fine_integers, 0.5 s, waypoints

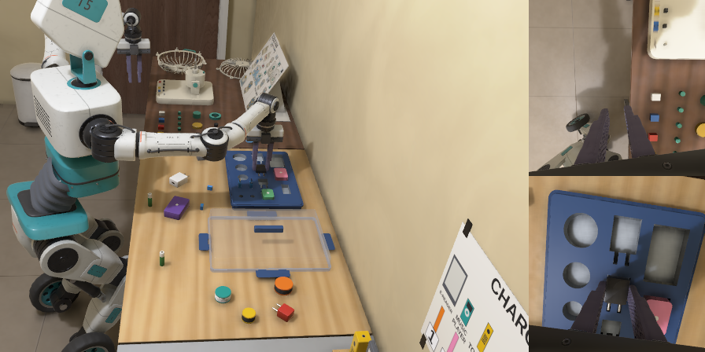R 614 -244 42, 0 0 -100, 89 -45 0, 37. L 400 400 162, 1 0 -100, 95 -31 0, 26. Base. Camera -403 -1572 1091, 52 66 -55, 82 -56 10
61441,-24405,4235,26789,16407,-4,3677,40031,39970,16172,25392,18485,94,2573,0,0,0

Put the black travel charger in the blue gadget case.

61435,-24400,4243,26789,16406,3,6033,40025,39972,16176,25391,18484,93,2573,-6,-6,1
